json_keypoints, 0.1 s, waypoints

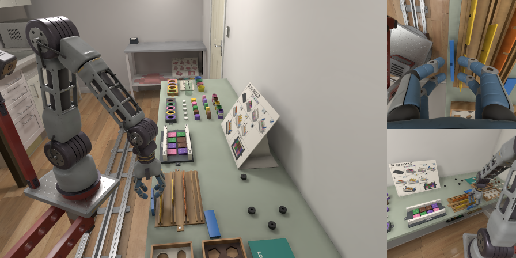R 317 -354 69, 1 0 -100, 52 -86 0, 24, tips 18 -20 146, 18 20 146, -18 20 146, -18 -20 146. Base. Camera -228 -739 708, 80 32 -50, 36 -93 -1
{"arm": {"points": [316.1, -353.8, 189.2, 305.6, -334.8, 69.1, 328.4, -372.4, 69.2], "thumb": [18.0, -20.1, 145.9], "index": [18.4, 19.9, 146.2], "middle": [-18.4, 19.8, 146.4], "ring": [-18.4, -19.8, 146.3]}, "base": [0.0, 0.0, 0.000]}

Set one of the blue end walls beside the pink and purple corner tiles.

{"arm": {"points": [316.9, -347.3, 186.6, 310.7, -335.0, 65.8, 330.8, -368.3, 67.6], "thumb": [18.1, -17.6, 145.9], "index": [18.4, 16.5, 146.2], "middle": [-18.4, 16.2, 146.4], "ring": [-18.4, -16.3, 146.3]}, "base": [-0.3, -0.3, 0.000]}
